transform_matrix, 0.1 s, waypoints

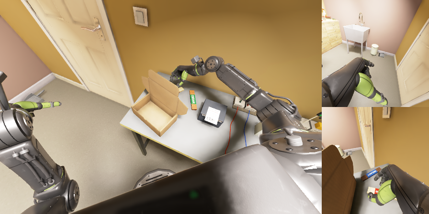R 539 -247 136, -8 59 -80, 99 13 0, 25, tips 15 18 124, 16 73 125, 6 43 74, -10 40 66, -21 39 59. L 449 293 279, 71 -18 -68, -25 -97 -1, 72, tips 15 12 123, 16 -105 124, 6 -44 74, -10 -40 66, -21 -39 60. Base. Head -18 55. Camera 91 -24 614, 54 -18 -82, -31 -95 0
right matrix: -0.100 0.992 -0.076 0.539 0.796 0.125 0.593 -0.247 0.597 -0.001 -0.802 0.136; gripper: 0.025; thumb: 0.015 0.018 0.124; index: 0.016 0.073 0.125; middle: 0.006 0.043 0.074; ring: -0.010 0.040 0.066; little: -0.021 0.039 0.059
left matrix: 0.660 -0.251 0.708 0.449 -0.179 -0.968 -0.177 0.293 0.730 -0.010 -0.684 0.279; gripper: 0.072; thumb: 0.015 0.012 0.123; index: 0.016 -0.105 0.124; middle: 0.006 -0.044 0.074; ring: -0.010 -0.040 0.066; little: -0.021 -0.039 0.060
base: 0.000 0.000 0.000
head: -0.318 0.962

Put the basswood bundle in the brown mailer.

right matrix: -0.083 0.995 -0.059 0.549 0.801 0.102 0.590 -0.251 0.593 0.002 -0.805 0.111; gripper: 0.009; thumb: 0.016 0.024 0.123; index: 0.016 0.068 0.124; middle: 0.006 0.043 0.073; ring: -0.010 0.040 0.064; little: -0.021 0.039 0.058
left matrix: 0.659 -0.251 0.709 0.450 -0.178 -0.968 -0.177 0.292 0.730 -0.009 -0.683 0.279; gripper: 0.071; index: 0.016 -0.106 0.124; middle: 0.006 -0.043 0.075; ring: -0.010 -0.041 0.067
head: -0.315 0.959
